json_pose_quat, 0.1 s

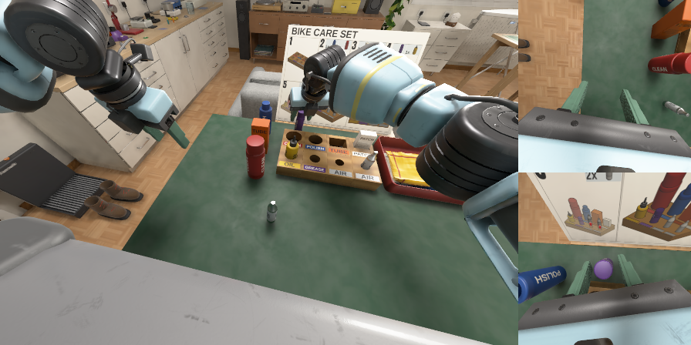R 736 -17 61, 41 11 -91, 26 -96 0, 47. L 445 269 159, 26 -4 -97, -14 -99 0, 60. Base. Head 12 52. Camera 198 16 414, 60 13 -79, 21 -98 0
{"right": {"position": [0.736, -0.017, 0.061], "rotation": [0.028, -0.968, -0.131, -0.214], "gripper": 0.047}, "left": {"position": [0.445, 0.269, 0.159], "rotation": [0.010, 0.989, -0.071, 0.130], "gripper": 0.060}, "base": [0.000, 0.000, 0.000], "head": [0.211, 0.909]}

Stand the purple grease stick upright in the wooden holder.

{"right": {"position": [0.736, -0.017, 0.057], "gripper": 0.044}}
